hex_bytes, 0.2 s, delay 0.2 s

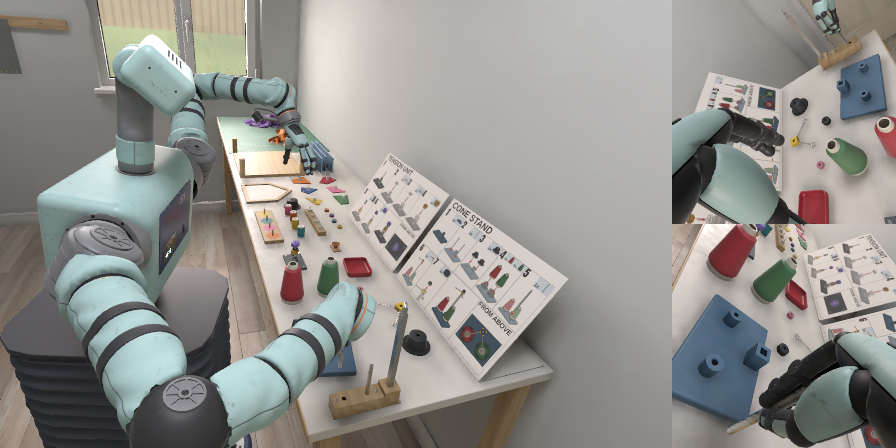R 58 565 587, 1 100 6, 19 -6 98, 0, tips 12 32 104, 20 43 105, 6 45 105. L -80 366 1051, 0 100 0, -72 0 69, 81, tips 13 10 103, 18 -89 104, 3 -90 105. Base. Camera 701, 4 46 89, 100 -8 0

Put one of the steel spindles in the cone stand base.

8FFA05831812803801FFF800800800800800800800800800800800800800800800000800800800800800800800800800800800800
